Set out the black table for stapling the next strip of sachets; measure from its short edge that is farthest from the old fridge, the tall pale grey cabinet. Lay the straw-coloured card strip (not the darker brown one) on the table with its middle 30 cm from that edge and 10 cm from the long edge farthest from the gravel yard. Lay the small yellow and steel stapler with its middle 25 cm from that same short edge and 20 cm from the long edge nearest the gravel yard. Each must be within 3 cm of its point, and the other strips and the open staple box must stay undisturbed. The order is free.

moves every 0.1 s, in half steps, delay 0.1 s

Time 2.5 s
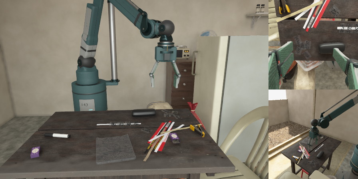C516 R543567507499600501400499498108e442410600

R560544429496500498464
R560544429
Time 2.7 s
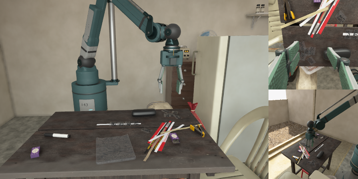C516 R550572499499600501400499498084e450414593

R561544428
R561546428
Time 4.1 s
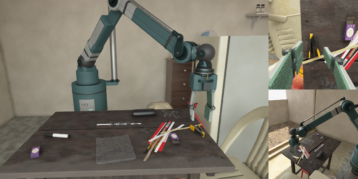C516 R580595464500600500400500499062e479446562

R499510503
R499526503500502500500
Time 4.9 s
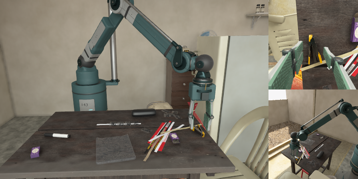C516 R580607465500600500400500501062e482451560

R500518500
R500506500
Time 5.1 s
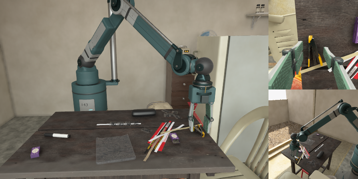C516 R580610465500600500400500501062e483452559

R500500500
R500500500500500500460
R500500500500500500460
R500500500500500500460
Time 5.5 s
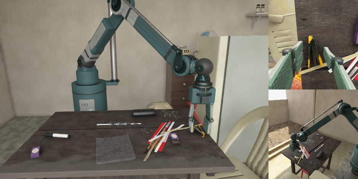C516 R580611465500600500400500501062e483453558

hold
R500500500500500500469
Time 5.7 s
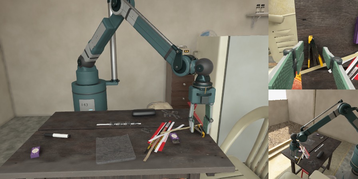C516 R580611465500600500400500501049e483453558

hold
hold
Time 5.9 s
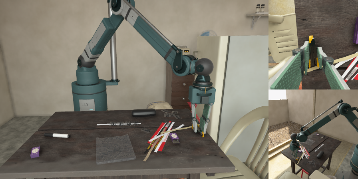C516 R580611465500600500400500501023e483453558

hold
hold
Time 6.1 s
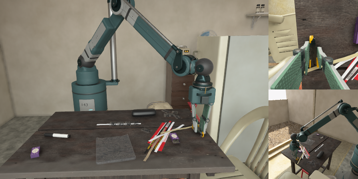C516 R580611465500600500400500501022e483453558

hold
R500474500
R497448499
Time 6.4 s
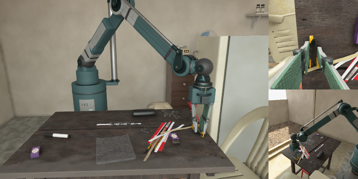C516 R580610465500600500400500501022e483453558

R483426499
R466422495
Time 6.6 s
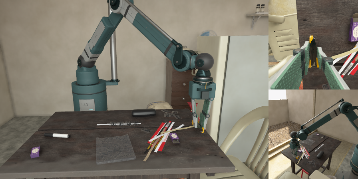C516 R579603465500600500400500501022e481450560

R435438491
R411468485
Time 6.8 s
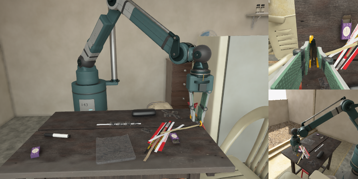C516 R574594465500600500400500501022e477445562

R398488484
R396498485
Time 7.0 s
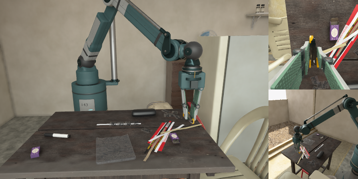C516 R564591463501600500400501501022e471439564

R395504483
R395502483
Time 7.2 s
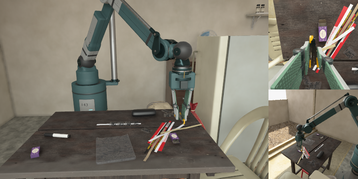C516 R552592461502600500400502501022e465435564

R397502482
R395502483
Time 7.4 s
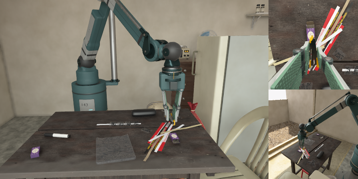C516 R540592460502600500400502501022e459432564

R394504482
R395502483
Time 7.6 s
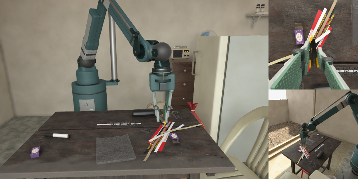C516 R529592458502600500400502501022e454429564

R395504483
R395504483
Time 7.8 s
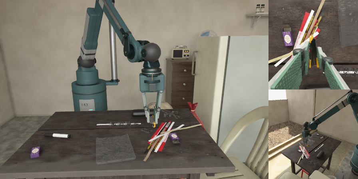C516 R517592456502600500400502501022e448427564

R395502483
R395502483
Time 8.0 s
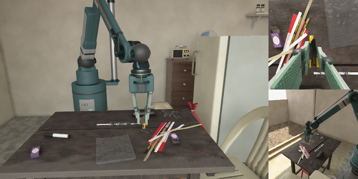C516 R505593454502600500400502501022e443425564

R395502483
R395502483
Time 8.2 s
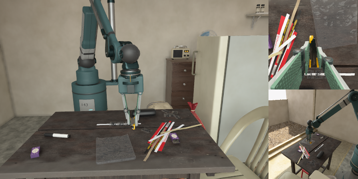C516 R494593453502600500400502501022e438424564

R395504483
R395504483
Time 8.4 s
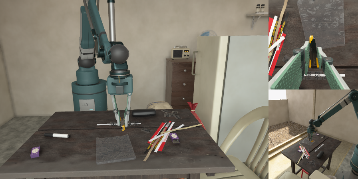C516 R482593451502600500400502501022e433422564

R395502483
R393502484
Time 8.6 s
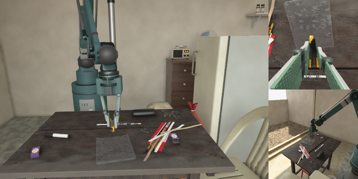C516 R470593449502600500400502501022e429421564

R393502484
R394504482
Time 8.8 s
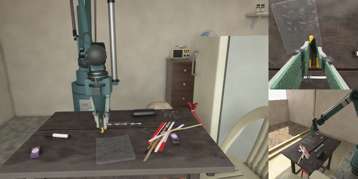C516 R459593448502600500400502501022e424421564

R394506482
R398512484
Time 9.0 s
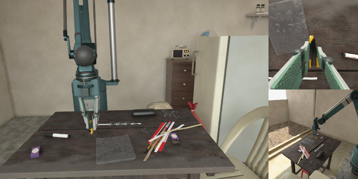C516 R447594446502600500400502501022e419420563

R416534487
R439558489
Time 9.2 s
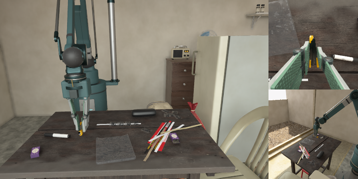C516 R436596444502600500400502501022e415420562

R468560494
R489550497
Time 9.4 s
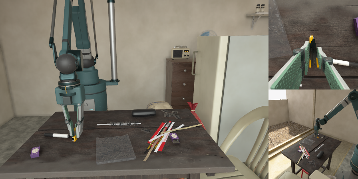C516 R431603443502600500400502501022e413423558

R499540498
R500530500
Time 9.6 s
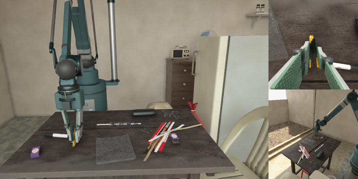C516 R430608443501600500400501501022e413425554

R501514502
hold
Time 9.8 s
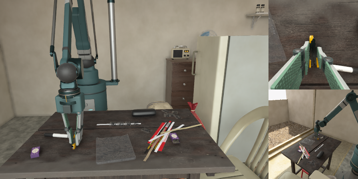C516 R430611443500600500400500501022e414427551

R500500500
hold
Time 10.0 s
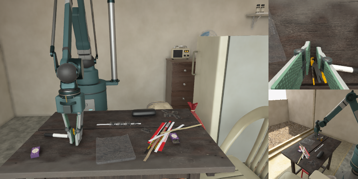C516 R430611443500600500400500501018e414427551

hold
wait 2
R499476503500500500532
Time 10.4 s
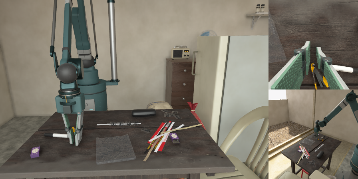C516 R430611443500600500400500501018e414427551

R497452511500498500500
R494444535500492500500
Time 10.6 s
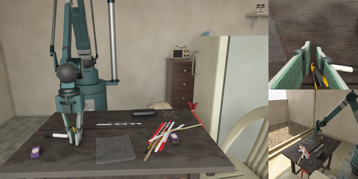C516 R430609443500600500400500501018e414426553

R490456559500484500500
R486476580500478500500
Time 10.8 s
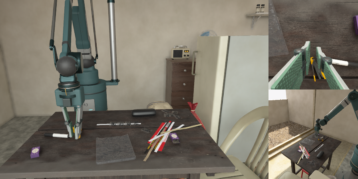C516 R429603447500600500400500498018e413422559

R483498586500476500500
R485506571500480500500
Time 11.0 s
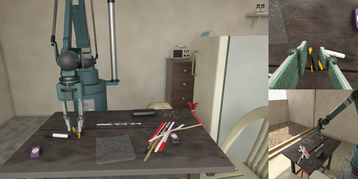C516 R428599455500600500401500490048e411418566

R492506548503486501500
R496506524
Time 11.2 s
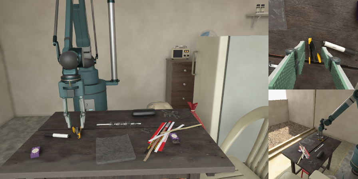C516 R426600464500600498402500482050e410415571

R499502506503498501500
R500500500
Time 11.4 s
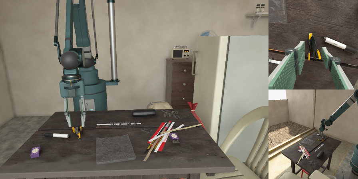C516 R426600467500600499402500479050e410414572

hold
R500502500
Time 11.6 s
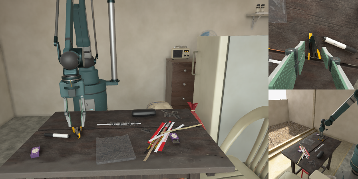C516 R426600467500600500402500479050e410414572

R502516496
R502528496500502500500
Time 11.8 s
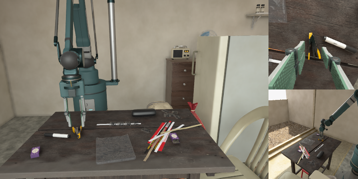C516 R426601467500600500402500479050e410415572

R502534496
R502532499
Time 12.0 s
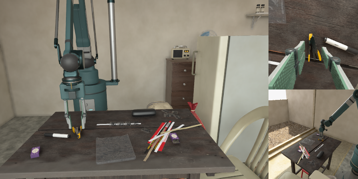C516 R426604466500600500402500479050e411416569

R502528499
R500522500
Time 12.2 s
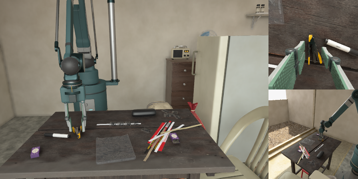C516 R426608466500600500402500480050e411418566

R500512500
hold
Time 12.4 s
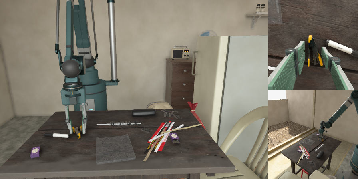C516 R426610466500600500402500480050e412419564

hold
R500500500500500500469
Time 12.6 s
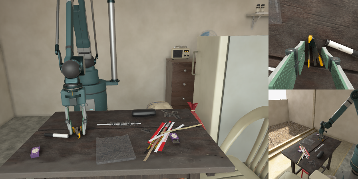C516 R426611466500600500402500480050e412419563

R500500500
hold
hold
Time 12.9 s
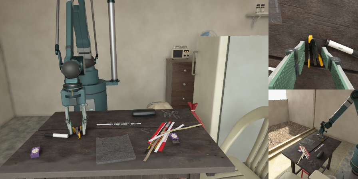C516 R426611466500600500402500480050e412419563

hold
hold
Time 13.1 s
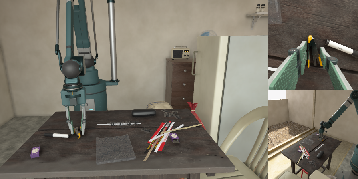C516 R426611466500600500402500480030e412419563

hold
hold
R499478498
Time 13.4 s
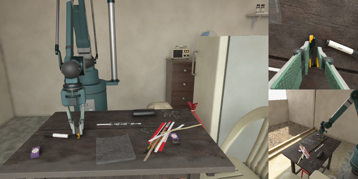C516 R426611466500600500402500480022e412419563

R500458493
R504458476500506500500
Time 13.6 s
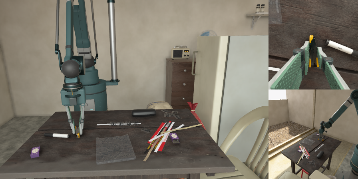C516 R426609466500600500402500480022e412418565

R507472455500514500500
R511484439500518500500
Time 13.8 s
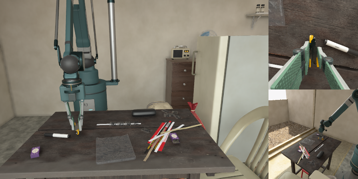C516 R427604464500600500402500481022e411417567

R512496429497518499500
R512504429497520499500
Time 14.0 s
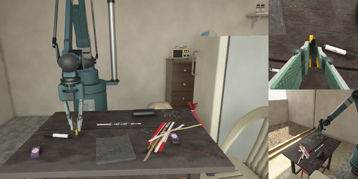C516 R428601457500600501401500488022e412418565

R511510439497520499500
R507526458
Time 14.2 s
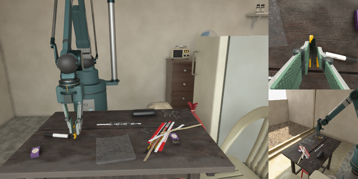C516 R429602449500600501400500496022e412421560

R503538479
R500536493
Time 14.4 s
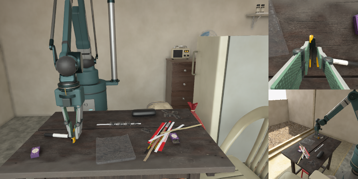C516 R430605444500600501400500501022e413424555

R500528500
R500514500
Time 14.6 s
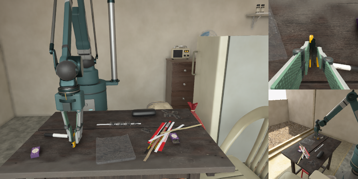C516 R430609443500600500400500501022e413426553

hold
R500500500
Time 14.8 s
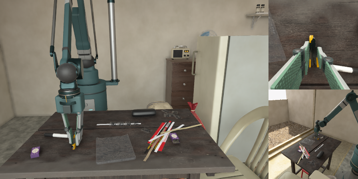C516 R430611443500600500400500501022e414427551

hold
R500500500500502500528
hold
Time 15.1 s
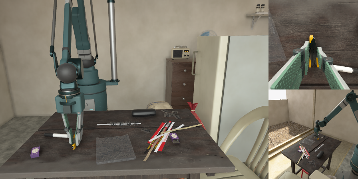C516 R430611443500600500400500501022e414427551

hold
hold
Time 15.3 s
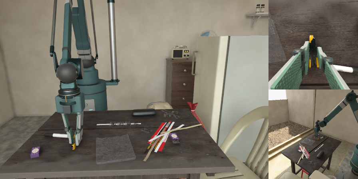C516 R430611443500600500400500501022e414427551

hold
hold
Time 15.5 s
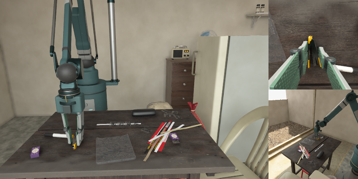C516 R430611443500600500400500501041e414427551

hold
hold
R500476500
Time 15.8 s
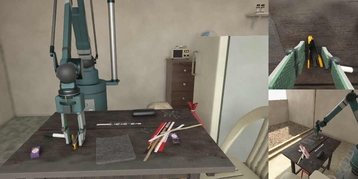C516 R430611443500600500400500501051e414427551

R503452501
R518432505
